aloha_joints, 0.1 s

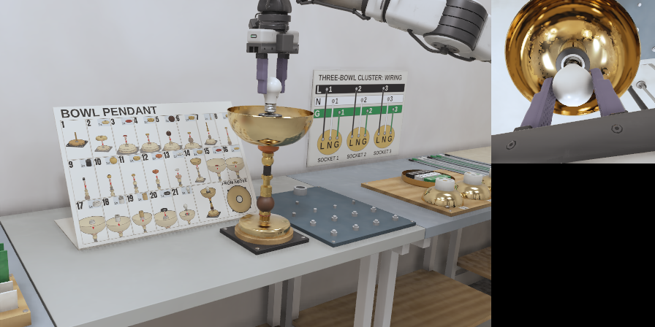R joints -84 109 89 55 75 102 21, 604 525 337, -1 -1 -100, 11 -99 1, 43. Torso joints 650. Base. Camera -248 1183 425, 80 -56 -23, -57 -82 4
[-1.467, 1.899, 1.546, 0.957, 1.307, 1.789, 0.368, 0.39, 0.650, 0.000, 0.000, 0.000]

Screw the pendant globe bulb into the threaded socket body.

[-1.471, 1.893, 1.548, 0.967, 1.309, 1.782, 0.363, 0.30, 0.650, 0.000, 0.000, 0.000]
